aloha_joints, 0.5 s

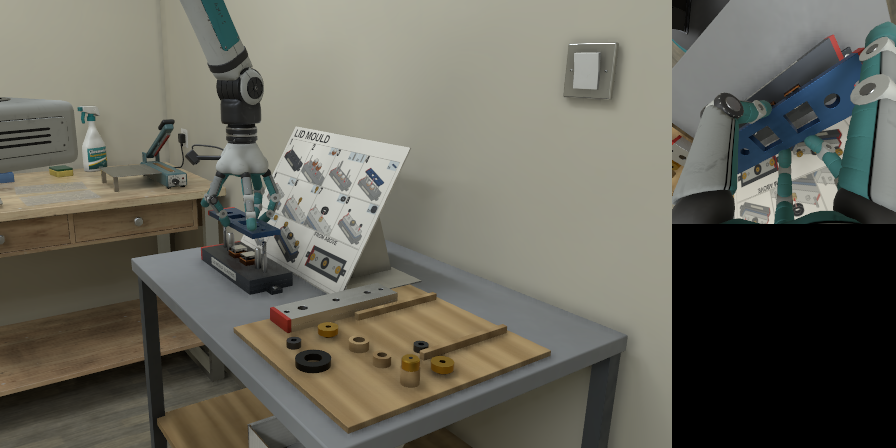R joints 6 44 106 0 31 21, 567 -52 114, -1 0 -100, 89 -45 -1, 57, tips 0 -37 146, 111 -36 131, 20 31 146, -20 30 146, -111 -36 131. Torso joints 841. Base. Camera -347 -787 413, 84 48 -26, 50 -87 1
[0.103, 0.763, 1.850, -0.005, 0.534, 0.368, 0.36, 0.000, -0.037, 0.146, 0.111, -0.036, 0.131, 0.020, 0.031, 0.146, -0.020, 0.030, 0.146, -0.111, -0.036, 0.131, 0.841, 0.000, 0.000, 0.000]

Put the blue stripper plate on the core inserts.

[0.104, 0.774, 1.844, 0.001, 0.529, 0.360, 0.27, 0.000, -0.013, 0.135, 0.111, -0.036, 0.131, 0.013, 0.011, 0.138, -0.014, 0.011, 0.138, -0.111, -0.036, 0.131, 0.842, 0.000, 0.000, 0.000]
